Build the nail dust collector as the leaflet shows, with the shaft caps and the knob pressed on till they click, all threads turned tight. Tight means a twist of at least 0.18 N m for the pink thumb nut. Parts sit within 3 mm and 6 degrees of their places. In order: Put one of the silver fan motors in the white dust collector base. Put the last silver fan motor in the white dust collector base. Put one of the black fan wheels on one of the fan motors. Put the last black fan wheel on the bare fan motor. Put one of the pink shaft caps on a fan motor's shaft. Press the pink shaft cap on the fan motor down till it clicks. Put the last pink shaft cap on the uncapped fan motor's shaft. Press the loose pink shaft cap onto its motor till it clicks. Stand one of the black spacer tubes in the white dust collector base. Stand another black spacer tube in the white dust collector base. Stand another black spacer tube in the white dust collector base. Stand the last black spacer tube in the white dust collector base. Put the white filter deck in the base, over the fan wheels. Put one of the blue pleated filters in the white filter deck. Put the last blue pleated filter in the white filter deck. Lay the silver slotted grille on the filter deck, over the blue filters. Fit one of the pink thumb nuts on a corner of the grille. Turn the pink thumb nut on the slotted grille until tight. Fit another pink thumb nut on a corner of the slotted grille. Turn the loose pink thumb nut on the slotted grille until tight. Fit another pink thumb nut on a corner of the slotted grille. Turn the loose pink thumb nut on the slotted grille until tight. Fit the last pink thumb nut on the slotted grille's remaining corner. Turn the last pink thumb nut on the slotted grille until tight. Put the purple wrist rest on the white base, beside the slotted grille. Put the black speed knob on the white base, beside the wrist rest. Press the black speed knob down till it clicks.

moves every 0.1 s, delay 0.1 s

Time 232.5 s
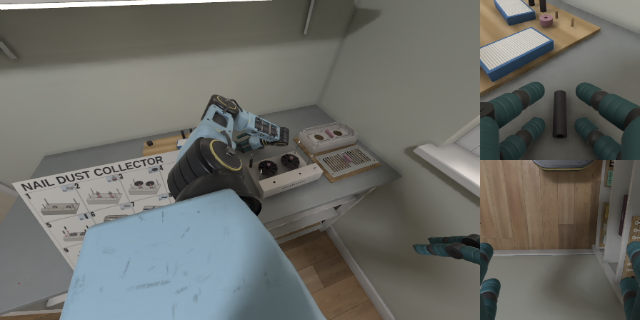C549 R586576253500600500470500595112t519434631i519566631m481566631r481434631e586532177 L498638400420547536541500591024t518520631i519480631m481479631r481521632e483569355 E572549

Lt500495500i500505500m500506500r500494500
Lt500495500i500505500m500506500r500494500
Lt500495500i500505500m500506500r500494500
Lt500495500i500505500m500506500r500494500
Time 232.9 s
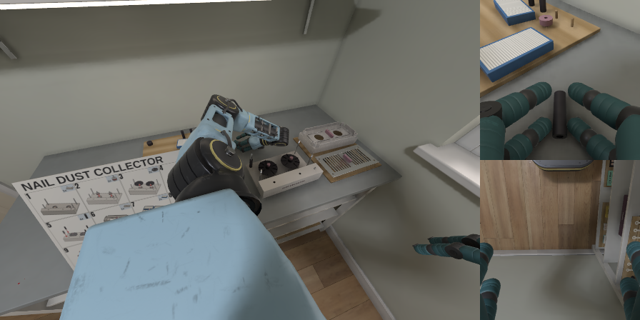C549 R586576253500600500470500595112t519434631i519566631m481566631r481434631e586532177 L498638400420547536541500591010t518513631i519486631m481486631r481514632e483569355 E572549

Lt500495500i500505500m500501500r500498500
Lt500495500i500505500r500499499
Lt500495500i500505500
Lt500495500i500505500m500501499
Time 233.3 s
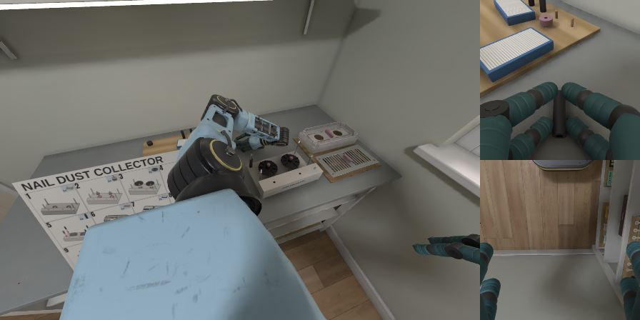C549 R586576253500600500470500595112t519434631i519566631m481566631r481434631e586532177 L498638400420547536541500591000t518507631i519492631m481486632r481513632e483569355 E572549

Lt500498499i500504498m500507498r500492498
Lt500494496i500510494m500514494r500485494
Lt500499498i500504497m500508497r500492497
Lm500507498
Lr500493498
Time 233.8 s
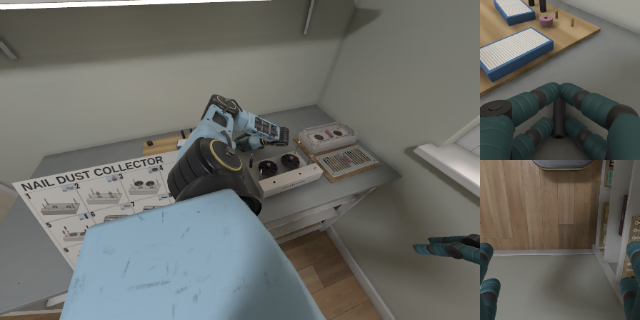C549 R586576253500600500470500595112t519434631i519566631m481566631r481434631e586532177 L498638400420547536541500591000t518506630i519494630m481487631r481512631e483569355 E572549

Li500503499
hold
L499493499
L499481499499498498500
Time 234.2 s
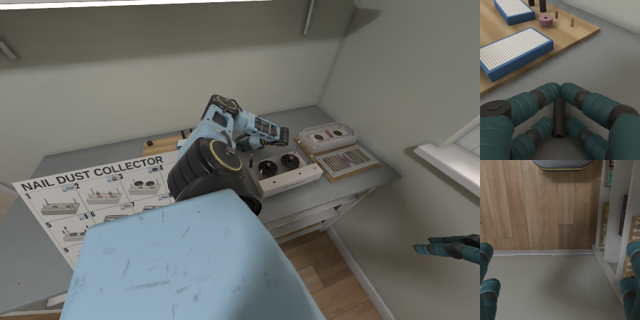C549 R586576253500600500470500595112t519434631i519566631m481566631r481434631e586532177 L498638400420547536541500591000t518507630i519493630m481487632r481512632e483569355 E572549

L499472501497494490500r500493497
L499470504493488479500
L498472508490483469500
L497474510490479463500
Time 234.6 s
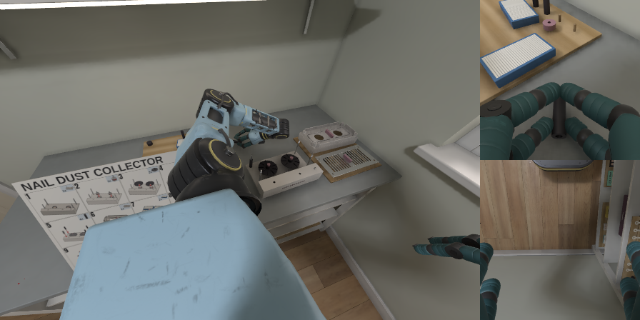C549 R586576253500600500470500595112t519434631i519566631m481566631r481434631e586532177 L498630401425560527534499594000t518507630i519493630m481487632r481512632e476561356 E572549

L497475509491478460500
L497475505494478458500
L497479498496478458500
L496486490499477458500e451466479
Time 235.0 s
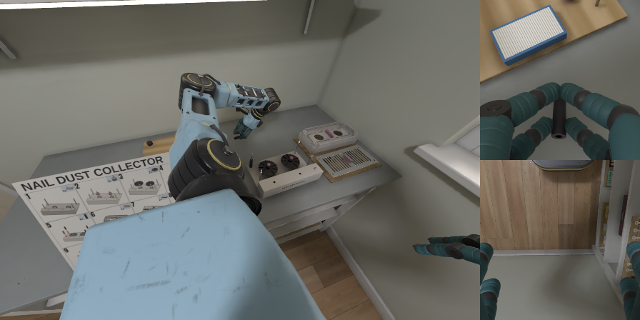C549 R586576252500600500470500595112t519434631i519566631m481566631r481434631e586532176 L498624403454589505509499600000t518507630i519493630m481487632r481512632e464549353 E572549

L495497486501477458500
L495508487504477457500
L495516491506477458500
L495520495509478459500
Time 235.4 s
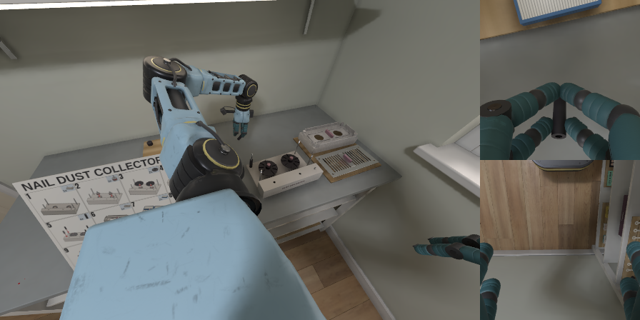C549 R586576253500600500470500595112t519434631i519566631m481566631r481434631e586532177 L498623400493600501487499599000t518507630i519493630m481487632r481512632e452541347 E572549

L495519497509480464500
L496516498509484472500
L497512498507488480500
L498509498506492486500
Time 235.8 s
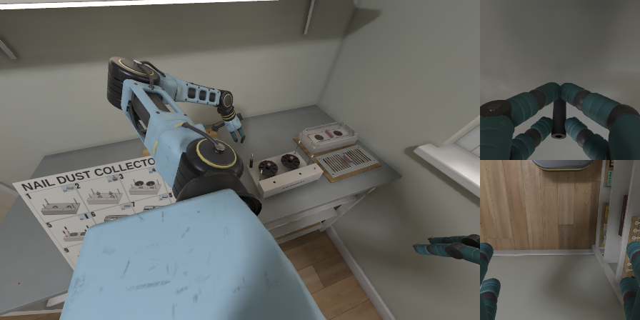C549 R586576253500600500470500595112t519434631i519566631m481566631r481434631e587532177 L498629399535593514463499593000t518507630i519493630m481487632r481512632e438541337 E572549

L498506498504495491500
hold
hold
hold
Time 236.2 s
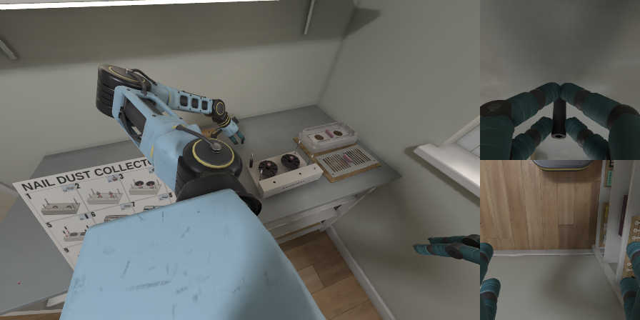C549 R586576253500600500470500595112t519434631i519566631m481566631r481434631e586532177 L498632399543588521457500591000t518507630i519493630m481487632r481512632e436543335 E572549

hold
L500502499500500499500
L500506499499500499500
L500509499
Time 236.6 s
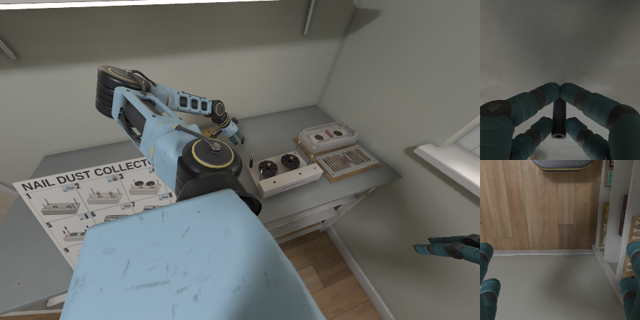C549 R586576253500600500470500595112t519434631i519566631m481566631r481434631e586532177 L498632399544588520457500590000t518507630i519493630m481487632r481512632e436543335 E572549

L500510499498500499500
L500508499
L499506499
hold
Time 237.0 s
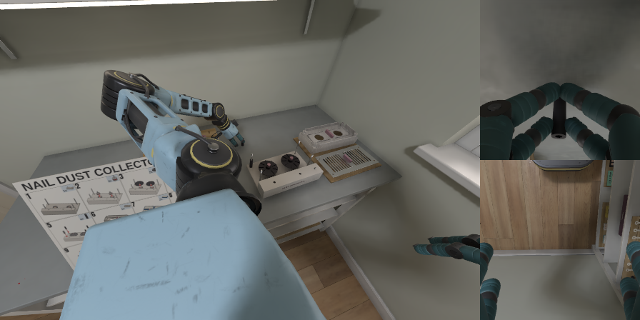C549 R586576253500600500470500595112t519434631i519566631m481566631r481434631e586532177 L498635399544588519457502590000t518507630i519493630m481487632r481512632e436545336 E572549

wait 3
Lt500500499i500501499m500506498r500495498
Lt500506501i500494500m500500499r500501499
Lt500513501i500487501m500493499r500508499
Lt500515501i500485501m500491499r500510499
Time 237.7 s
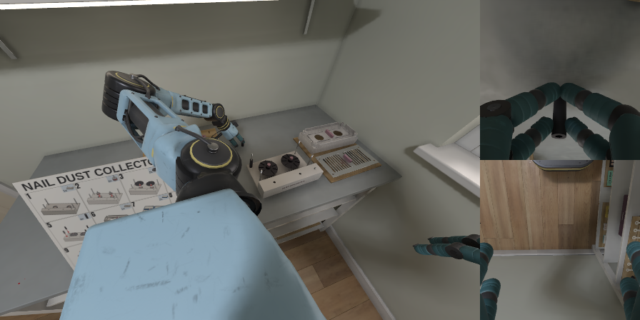C549 R586576253500600500470500595112t519434631i519566631m481566631r481434631e586532177 L498636399544588519457502590000t518508630i519493630m481487632r481512632e436546336 E572549

Lm500491500r500510500
Lm500495500r500506500
hold
hold
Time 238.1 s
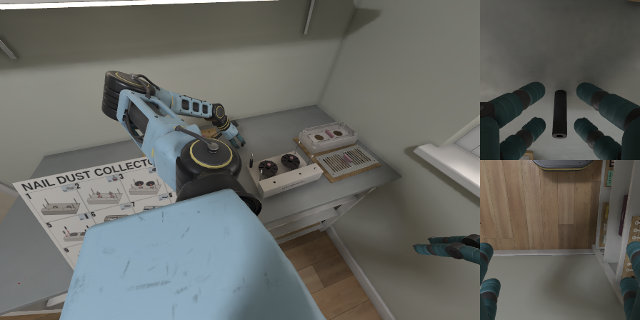C549 R586576253500600500470500595112t519434631i519566631m481566631r481434631e586532177 L498636399544588519457502590027t518522631i519479631m481478631r481522631e436546336 E572549

hold
hold
L499485499
L500471499500500501500
L502460500498502506500
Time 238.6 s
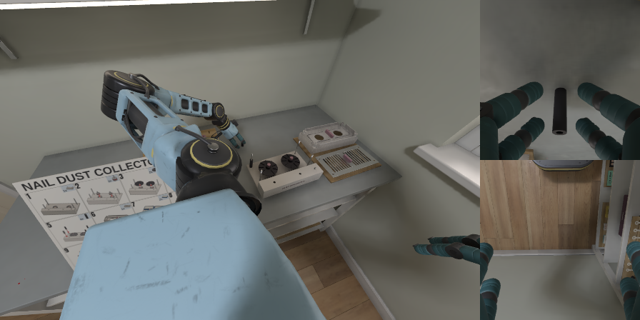C549 R586576253500600500470500595112t519434631i519566631m481566631r481434631e586532176 L498634399544588519457502590029t518523631i519478631m481478631r481523631e436545336 E572549

L505460500496504512500t500499500i500501500m500501500r500499500
L511472503494506516500t500496499i500506499m500506499r500495499
L515486505494506517500t500497500i500503500m500503500r500497500
L514500505495505514500t500496499i500507498m500506498r500494499
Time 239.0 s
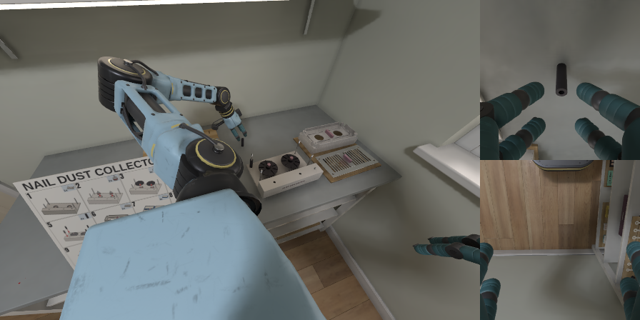C549 R586576253500600500470500595112t519434631i519566631m481566631r481434631e587532177 L500623400533593513461501592025t518521631i519480631m481480631r481521631e438539337 E572549

L509508503497504511500t500501500i500501500m500500501r500501500
L504508500498502507500t500500501i500499500m500499500r500500501
Lt500501501m500498501r500501501
hold
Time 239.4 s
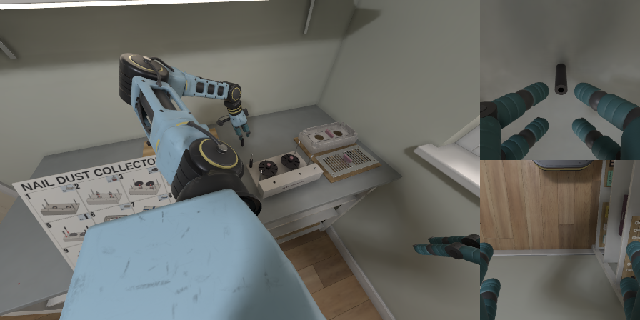C549 R586576253500600500470500595112t519434631i519566631m481566631r481434631e586532176 L502625401522597508465500594022t518520631i519482631m481481631r481520631e445540342 E572549

L499500499
hold
hold
L504504501
L508509503
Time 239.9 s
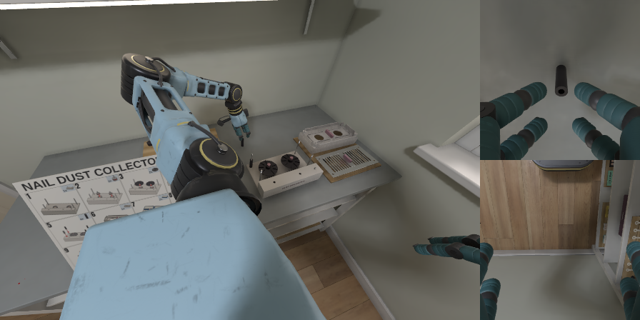C549 R586576253500600500470500595112t519434631i519566631m481566631r481434631e586532177 L502625401521597508465500594023t518520631i519481631m481480631r481520631e445540343 E572549

L511514504
L511516505
L508515503501500500500
L504513501
